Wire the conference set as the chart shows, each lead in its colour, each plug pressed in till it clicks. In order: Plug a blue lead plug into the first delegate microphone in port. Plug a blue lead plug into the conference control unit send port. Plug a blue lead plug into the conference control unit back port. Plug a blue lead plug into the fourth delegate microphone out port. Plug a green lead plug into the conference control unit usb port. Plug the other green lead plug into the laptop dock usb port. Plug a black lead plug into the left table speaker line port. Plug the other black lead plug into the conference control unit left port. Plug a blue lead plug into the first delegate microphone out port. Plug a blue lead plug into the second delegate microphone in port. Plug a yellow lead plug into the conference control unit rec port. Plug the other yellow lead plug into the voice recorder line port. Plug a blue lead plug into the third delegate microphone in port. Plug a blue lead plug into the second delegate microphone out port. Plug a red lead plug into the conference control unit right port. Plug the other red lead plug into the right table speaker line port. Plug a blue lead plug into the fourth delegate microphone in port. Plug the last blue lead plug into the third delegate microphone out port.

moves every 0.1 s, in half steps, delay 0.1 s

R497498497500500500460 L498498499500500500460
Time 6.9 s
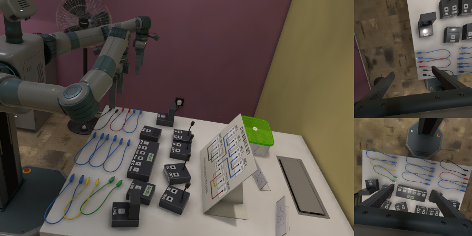C530 R457655537500600500505500600128e440620460 L468671665500600500495500400128e410640715

R499496494500502500460 L500494497500500500460
R502492491501502498460e492486491 L500486497500500500460
R514486480507516495460e477472471 L513468484501502498460e521472486
R525476466513534490460e457452445 L529446467501504498460e538448466
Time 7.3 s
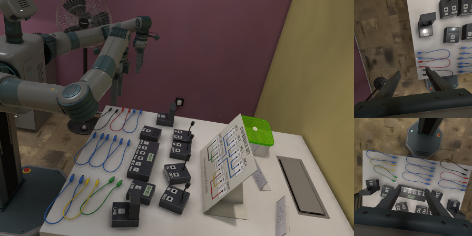C530 R458655536500600500506500600065e439619460 L469670665500600500495500400072e410640715

R534472455520552488481e438442427 L554432443509520495473e563426445
R539474452524562486500e435452424 L576428423519542492500e579410422
R538478459526562487500e445478432 L585436414529562490500e580394408
R536484465526558490500e459500443 L587448416536574491500e567382402
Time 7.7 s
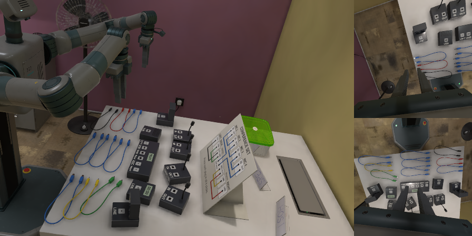C530 R464651529509599510536487592030e430610448 L479659655503600506479507402030e419628707

R530488473525552492500 L580460421540580492500e551376400
R527490476525548495500 L572470424542580496500e539376395
R525492479524546496500 L565478427546580501500e531378386
R525494479524544496500e482532468 L562484430547578505500e536408383
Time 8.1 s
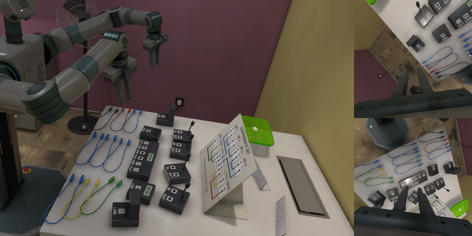C530 R470649524518596521562472573030e423610439 L494653641513596526438529427030e429607689

R525496482524542499500 L561492428549576509500e540434378
R525498482524542499500 L558500429551574513500e540452375
R527498483526542500500 L555510426554572516500e542470372
R524500483528542500500 L549514427556570520500e544490373
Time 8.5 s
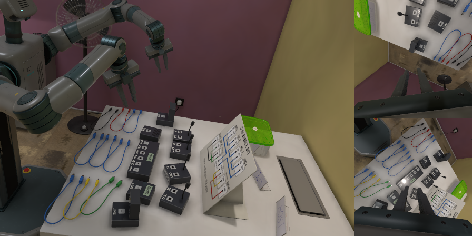C530 R475648521526592529579463549030e419615433 L505652628524586546412539474030e436592668

R524502486528540500500 L542524429555564521500e544508379
R523504488527538501500 L537530435549554522500
R519504492522530502500 L529528449537540517500
R513500497516520503500 L517520467524526512500
